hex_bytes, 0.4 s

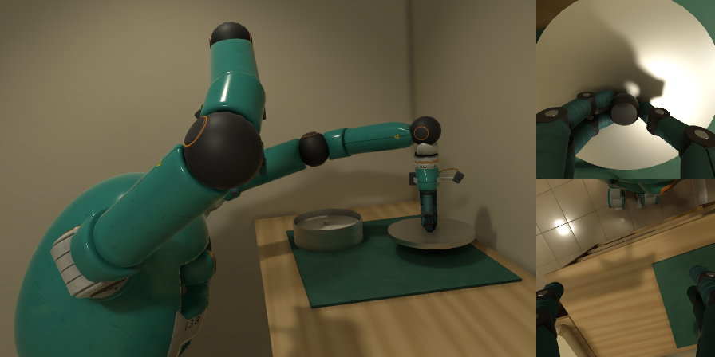R -56 164 797, 0 100 0, 22 0 97, 126, tips 0 -75 146, 12 74 147, -12 74 147. L 367 388 1082, 1 100 0, -35 0 -94, 20, tips 0 19 145, 12 -19 147, -12 -17 146. Base. Camera 476, -2 21 98, 99 10 0

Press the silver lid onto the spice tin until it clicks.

8008008008008008000008008008008008008008008008004157006B97F9800800F638007B17CC8008457DB80083F7DA800800800
